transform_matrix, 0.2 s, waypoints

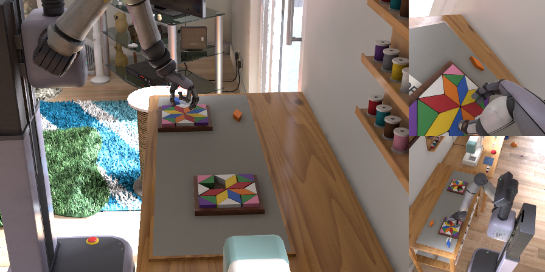R 418 -17 68, -8 1 -100, 98 -18 -8, 42, tips 13 12 105, 20 67 105, 5 67 105, -8 34 55. Base. Camera 405 -1820 839, 4 90 -44, 100 -5 -1
matrix: 0.180 0.980 -0.080 0.418 0.984 -0.180 0.006 -0.017 -0.008 -0.079 -0.997 0.068; gripper: 0.042; thumb: 0.013 0.012 0.105; index: 0.020 0.067 0.105; middle: 0.005 0.067 0.105; ring: -0.008 0.034 0.055
base: 0.000 0.000 0.000

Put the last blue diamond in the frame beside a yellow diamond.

matrix: 0.068 0.997 -0.037 0.407 0.998 -0.068 -0.002 0.055 -0.004 -0.037 -0.999 0.064; index: 0.020 0.067 0.106
